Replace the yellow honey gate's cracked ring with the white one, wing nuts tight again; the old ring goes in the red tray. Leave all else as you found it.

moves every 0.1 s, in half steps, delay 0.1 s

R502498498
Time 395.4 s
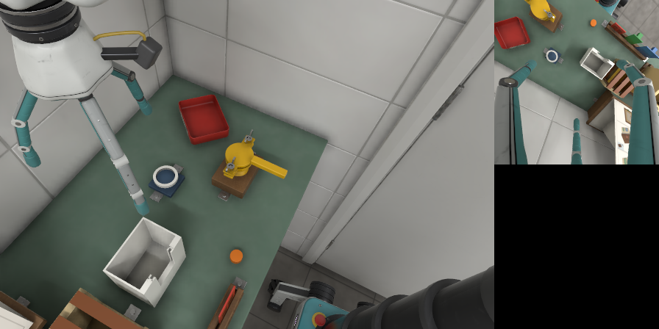C556 R458601318500600500461500408175t500404700i583548700m417548700e530529376

hold
R504498500
R504498502 B500502501
R506498503 B501503501
R507498505 B501503502
R507498507 B501503502
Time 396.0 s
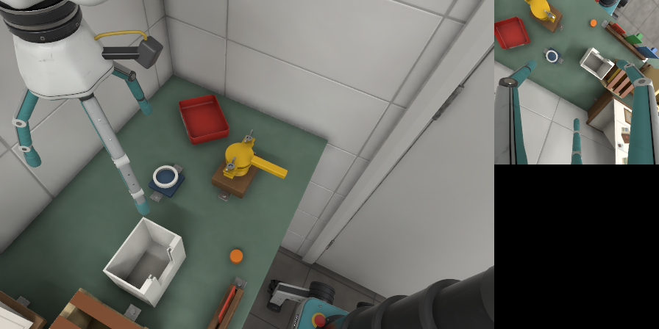C556 R458601318500600500461500408175t500404700i583548700m417548700e529529376

R512498513500502500500 B501505502
R514498515 B502506502
R514498515 B502506503
R514498517502502500500 B502506504
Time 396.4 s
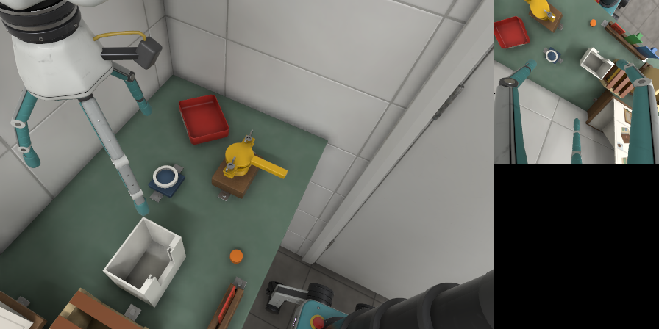C556 R458601318500600500461500408175t500404700i583548700m417548700e529529376

R517498522 B502507504
R519498526500502500500 B502508504
R521498528500502500500 B502508504
R521498528500504500500 B503509505
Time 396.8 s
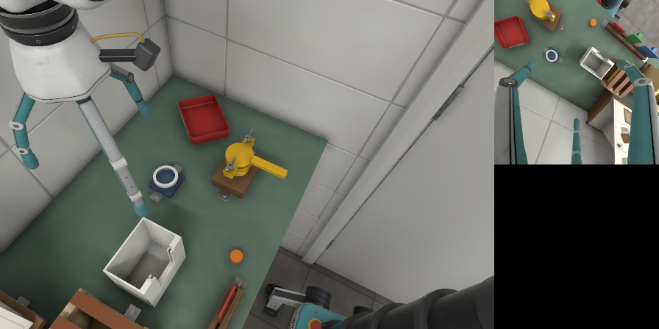C556 R458601318500600500461500408175t500404700i583548700m417548700e528529376

R524498529 B503510505
R524498533 B503511505
R526498533500502500500 B503511505
R526496537500504500500 B504511506
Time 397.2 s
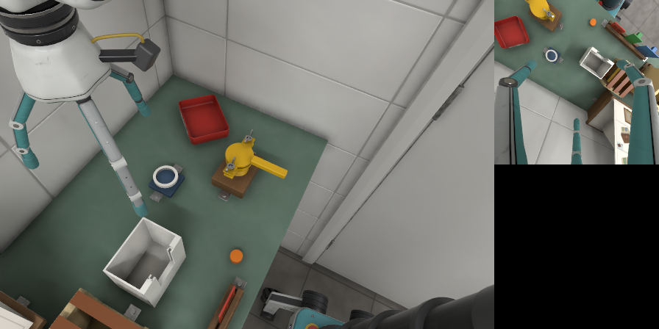C556 R458601317500600500461500408175t500404700i583548700m417548700e528530376

R529498539 B504512506
R529498541500504500500 B503513506
R531498541 B503513507
R533496542500504500500e541496538 B504513507
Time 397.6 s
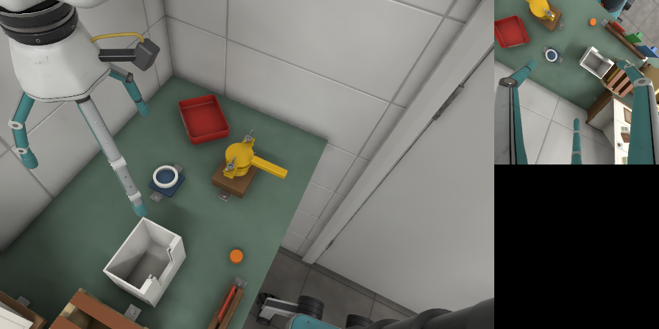C556 R457601318500600500461500408175t500404700i583548700m417548700e528530376

R533498544e543492539 B504514507
R532498549500504500500 B504515507
R536498548502504500500 B504515508
R536496550502506500500 B505515508
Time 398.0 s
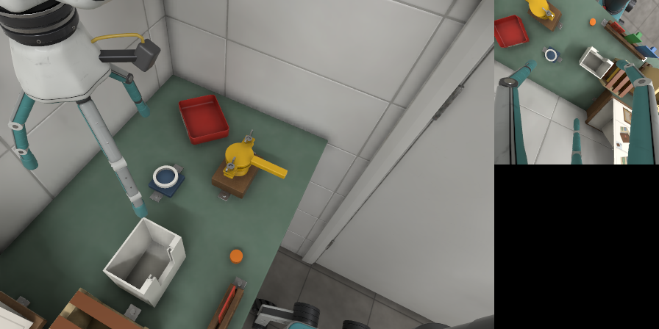C556 R458601317500600499462499408175t500404700i583548700m417548700e528529376

R536498550 B505515508
R536498552500504498500 B505515508
R538498552500504498500 B504516508
R538498554500504500500 B504516508
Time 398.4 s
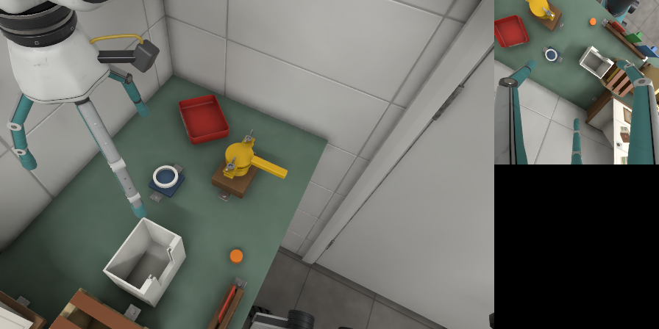C556 R457601317500600500461500408175t500404700i583548700m417548700e528529375

R540498554500504500500 B505517508
R539498556500506500500 B505517508
R539498556 B505517508
R541498556502506500500 B505516509
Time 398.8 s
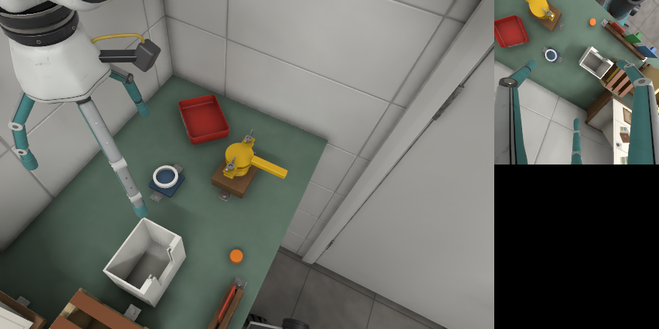C556 R458601317500600499461499408175t500404700i583548700m417548700e530529373

R541496558 B505517509
R541498558500504500500 B504517509
R541498558500504500500e564488531 B505517508
R541498556500506500500 B505517508
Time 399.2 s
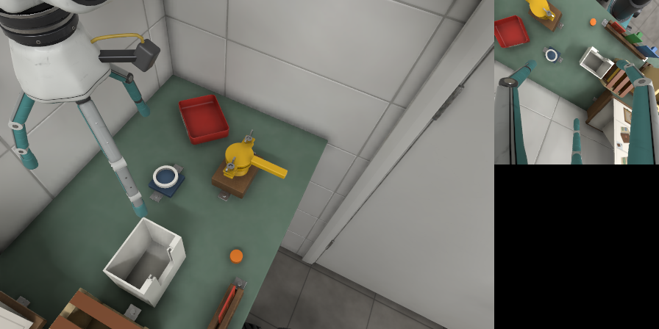C556 R458601317500600500461500408175t500404700i583548700m417548700e532528371

R539498558 B505517508
R541498556500504500500 B504516509
R541496556500504500500 B505516509
R541496556502506500500 B505517508
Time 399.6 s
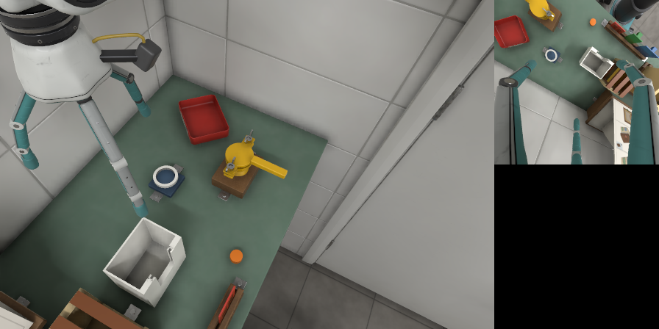C556 R458601317500600500461499408175t500404700i583548700m417548700e535526368

R539498556 B505517508
R538498552502504498500 B504516508
R538498552500504498500 B504515508
R538498554500504500500 B505515508
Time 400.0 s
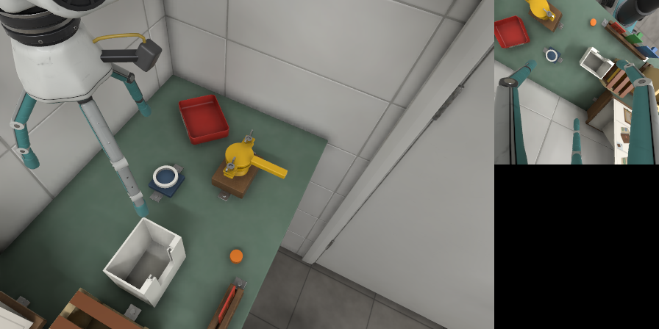C556 R458601318500600500461500408175t500404700i583548700m417548700e537525364

R538498554500506500500 B505515508
R536496550 B504515508
R536496546500504500500 B504515507
R536496546500504500500 B504514507
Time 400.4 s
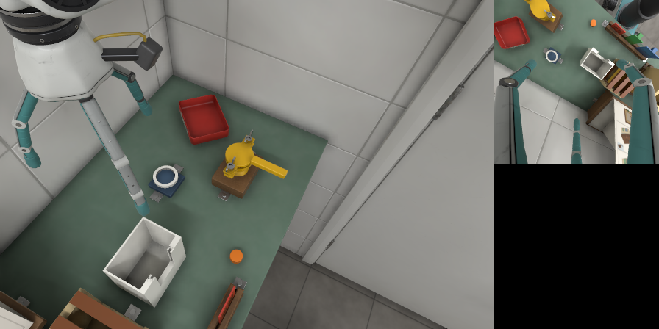C556 R458601318500600500461500408175t500404700i583548700m417548700e540524360

R534498546 B504514507
R532498547500504500500 B504513507
R531498543500504500500 B504513506
R531498541502504500500 B503512506
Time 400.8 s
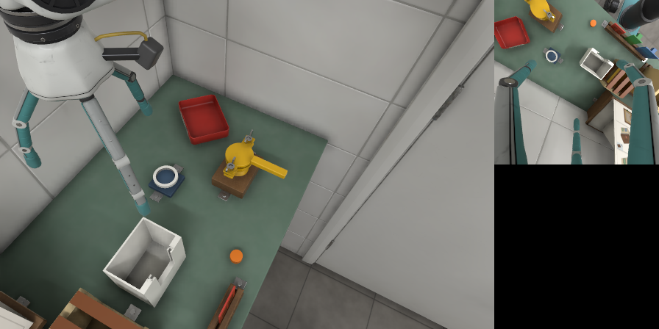C556 R458601318500600499461500408175t500404700i583548700m417548700e542523356

R531498539502504500500 B503512506
R528496537 B503511506
R526496535500504500500 B503511505
R524496533 B503510505
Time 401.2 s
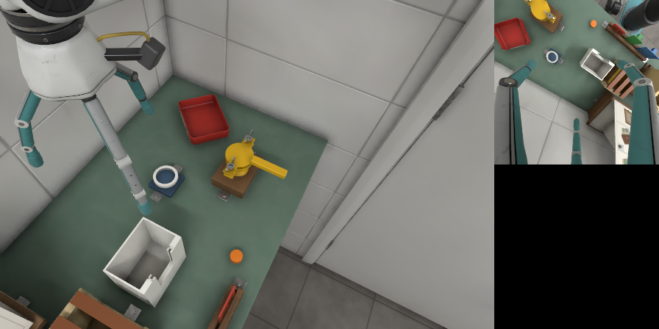C556 R459601318500600500461500408175t500404700i583548700m417548700e544522352

R524496531 B503509505
R524498529500502500500 B503508505
R521498528 B502508504
R519498526500502500500 B502508504
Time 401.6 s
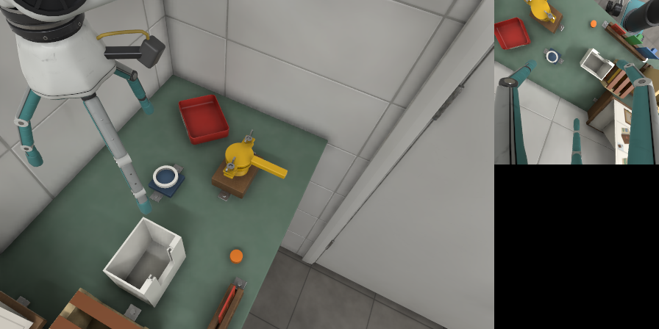C556 R459601319500600500461500408175t500404700i583548700m417548700e545520348

R519496522 B502507503
R516496520502502500500 B502506503
R514498518 B502505503
R514498517500502500500 B501505503
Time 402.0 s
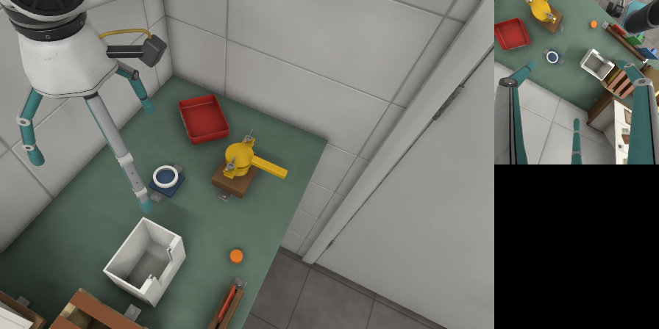C556 R459601319500600500461500408175t500404700i583548700m417548700e547519345

R512498513500502500500 B501504502
R511496509 B501503501
R509496507 B501502501
B500502501
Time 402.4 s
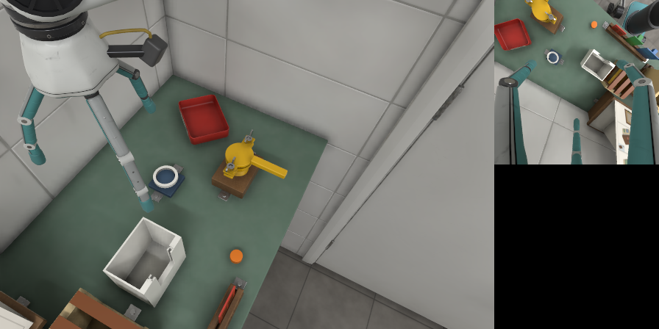C556 R459601319500600500461500408175t500404700i583548700m417548700e547519344

R504498504
hold
hold
hold
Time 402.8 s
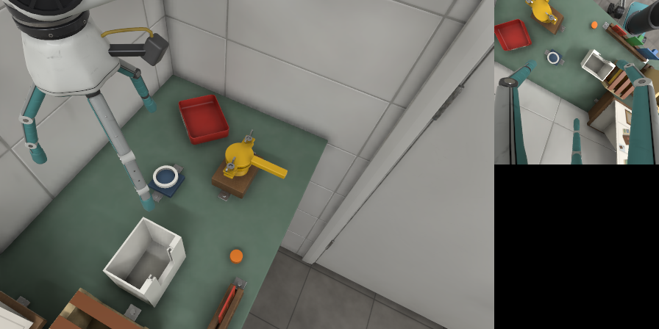C556 R460601320500600500461500408175t500404700i583548700m417548700e548519343

hold
R515496510500510500500t500501500i499500500m501500500
R533496526500520500500t500507500i494497500m506497500
R560496551500540500500i497498500m503498500
R587498574500556500500t500510503i487492504m513492504
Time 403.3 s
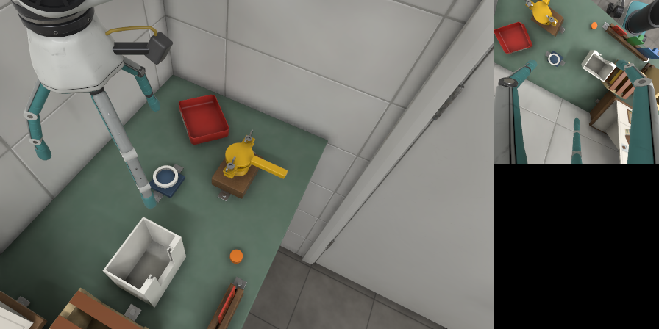C556 R460601321500600500459500409175t500405700i582548700m418548700e550518343

R608498594500570500500t500501500i499499500m501499500
R621500607500578500500t500503499i498499499m502499499
R626504610500582500500t500499498e624466472
R624518611502584500500t500501500i499499500m501499500e613470467
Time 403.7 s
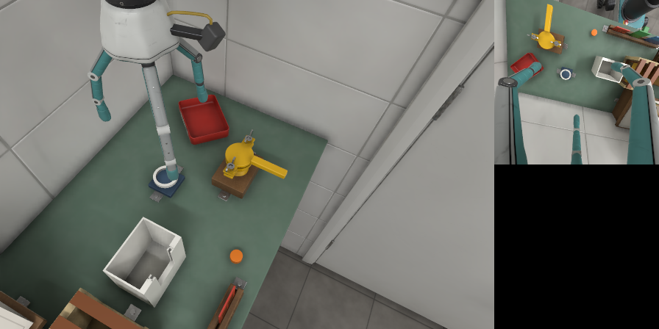C556 R476601335500600499429500429161t500413700i575543701m425543701e567513341

R612548600502584500500t500518503i477487504m523487504e583478472
R598580585502584500500t500501500i499499500m501499500e554486480
R574604564502578500500t500507501i491495501m509495501e523494491
R551616542500572500500t500490498i512507497m488507497e494506503
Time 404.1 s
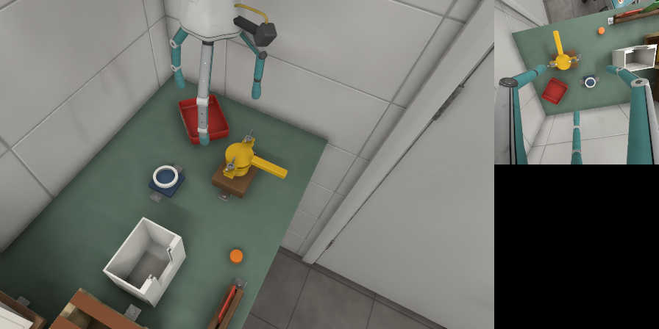C556 R494607351500600500405500468133t500425702i562536703m438536703e582509336

R529610525500562500500
R516596512502550500500
R509572505502538500500
R504550500502526500500
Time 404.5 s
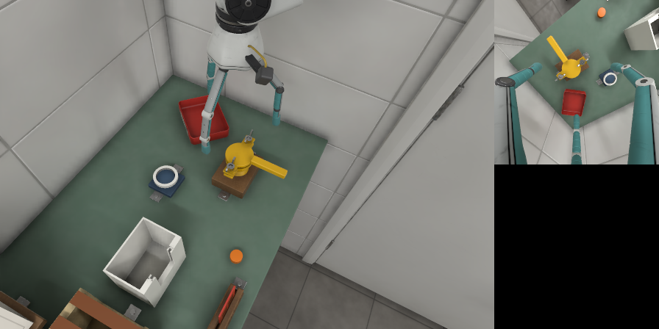C556 R500623357500600499400500501155t500415700i572542700m427542700e581510337

R502528498
R502512496
hold
hold
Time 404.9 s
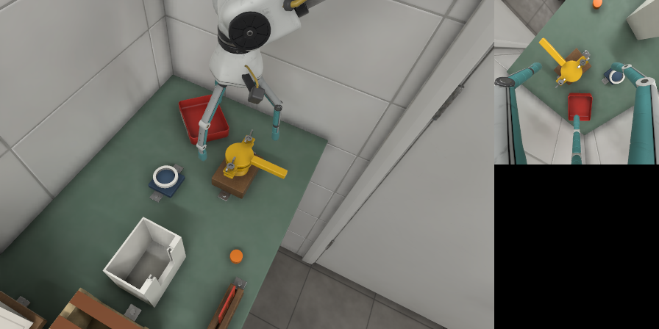C556 R501632358500600500401500516157t500415700i574542700m426542700e578511338

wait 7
R502496496
hold
hold
R502496496
hold
hold
R487504506
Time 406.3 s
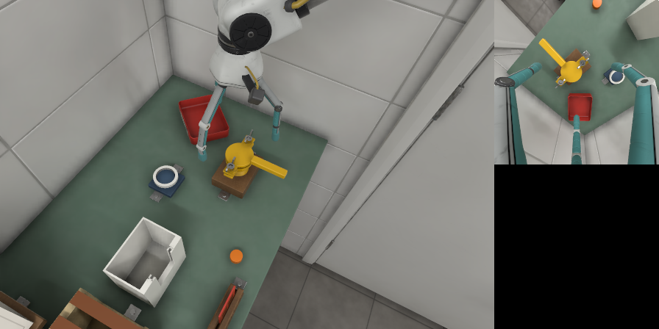C556 R501632357500600500401500516157t500415700i574542700m426542700e578511338

R472510515
R449524532
R433534546
R427540549
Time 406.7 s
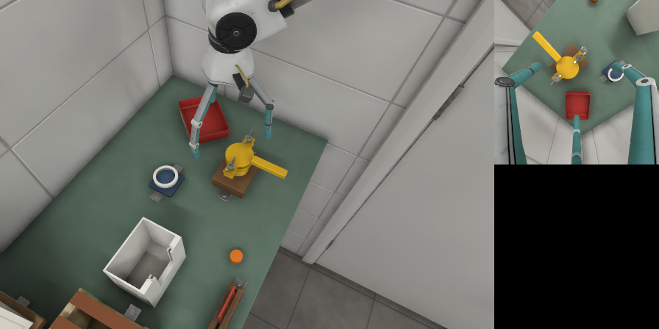C556 R497634361500600500401500516157t500415700i574542700m426542700e574512339

R433542544500500502500
R451542530
R470542518
R487536508
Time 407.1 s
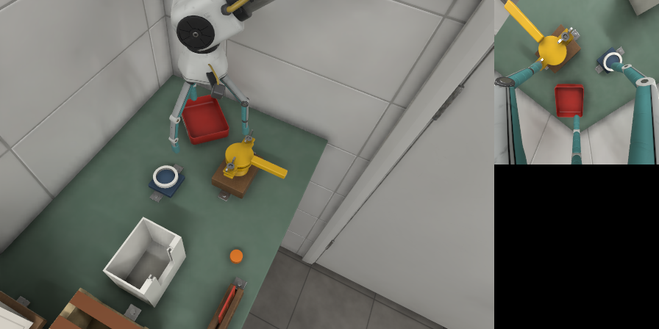C556 R487642368500600499401500516157t500415700i574542700m426542700e561517342

R496530500
R502520486
R507510473
R516502466
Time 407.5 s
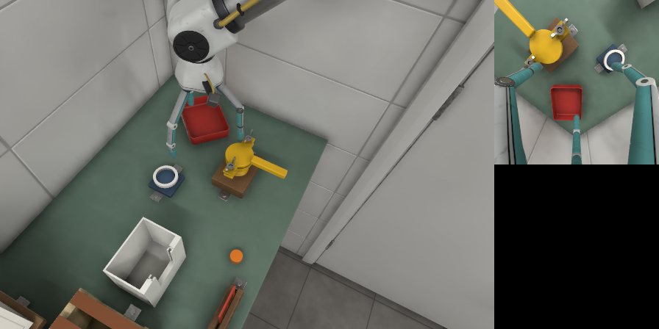C556 R485647368500600500401500516157t500415700i574542700m426542700e557519343

R527498471
R534496480
R541496491
R539496504t500496499
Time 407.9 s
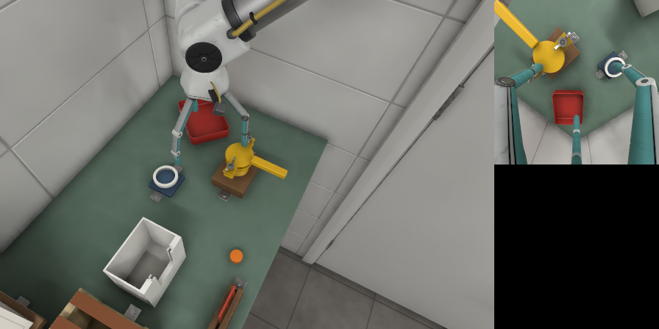C556 R488647364499600500401499515155t500418700i574542700m426542700e560518342

R536498516
R527498527t500494498
R516496534t500494498
R502496536
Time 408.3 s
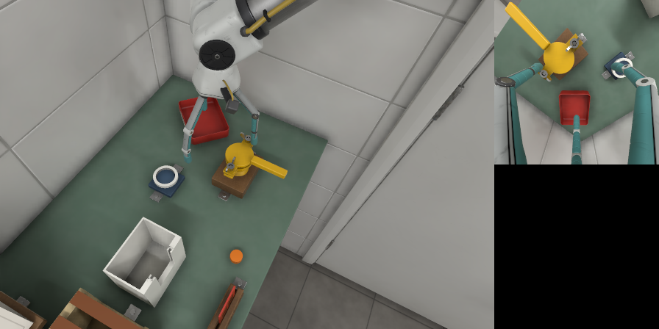C556 R493647366499600500401500516156t500416700i574542700m426542700e563516342

R490496535t500496499
R477496529
R468496518t500500501
R462496504t500503501
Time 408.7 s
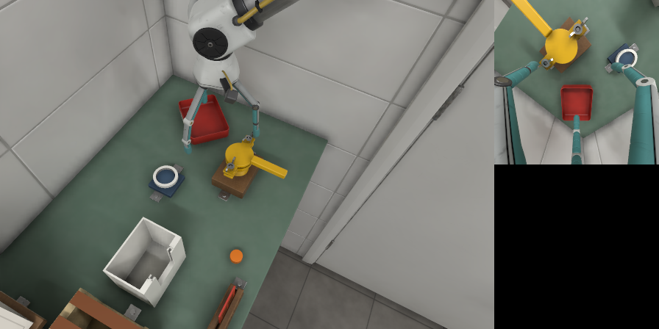C556 R492647372500600500401500516161t500409698i574542700m426542700e561517342

R463496490t500506502
R467496476t500507502
R474496465t500508502
R487496457t500508502
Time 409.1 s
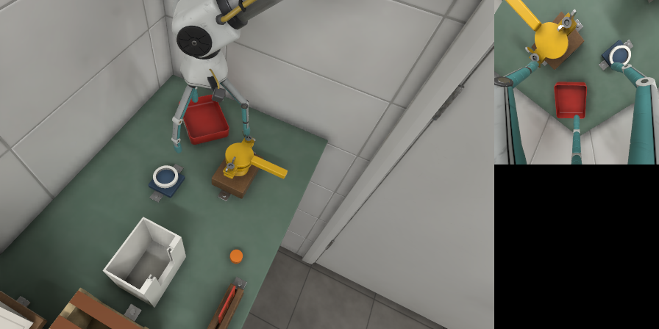C556 R487647372500600500401500516160t500410699i574542700m426542700e557519343

R501496454
R515496458t500504501
R528496465t500501500e522496497
R538496478t500499499e526494497
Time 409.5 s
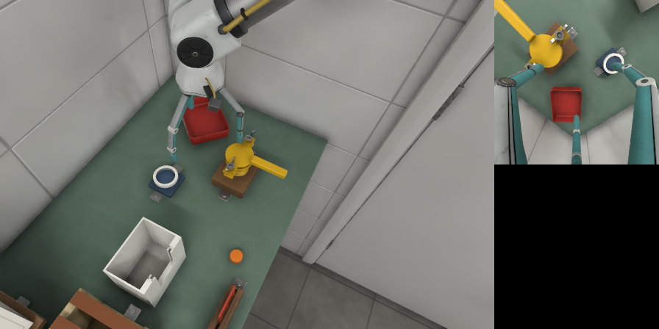C556 R486647366500600500401500515154t500419701i574542700m426542700e558519343

R541498491t500496499e524494497
R539498508t500494499e520494500
R534498518t500492499e514496500
R525498527t500492498e502500500
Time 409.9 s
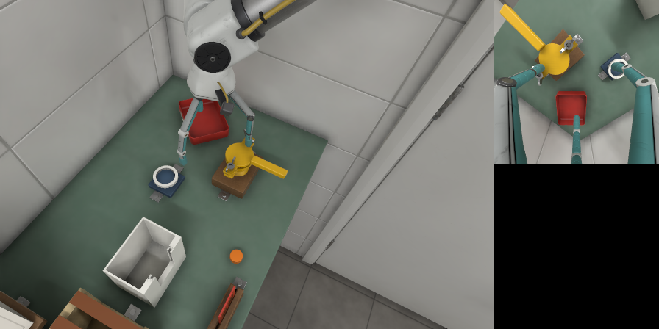C556 R491647365499600500401499516154t500420701i574542700m426542700e562517342

R516496534t500493498e494504501
R502496536t500494498e482508502
R490496535e474512503
R477496529t500498499e468516504
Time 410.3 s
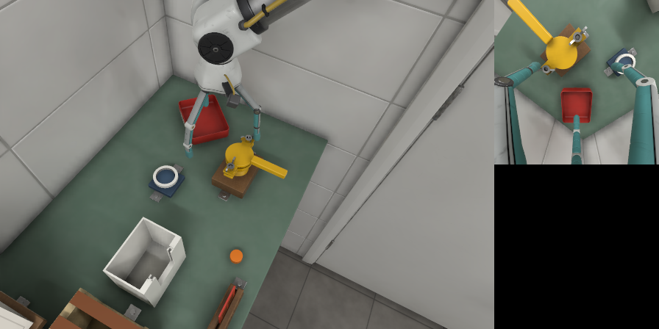C556 R493647369499600500401500516159t500412699i574542700m426542700e563517342

R468496518t500501500
R462496504
R463496490t500505502
R467496476t500506502
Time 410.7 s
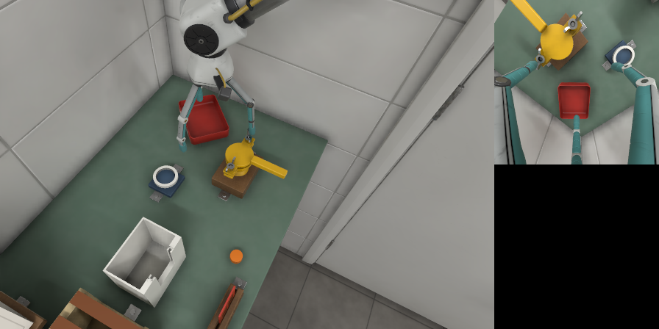C556 R489647373500600500401500516162t500408697i574542700m426542700e559519343

R474496465t500508503
R487496455t500509502
R498496446t500510503
R512496448t500508502
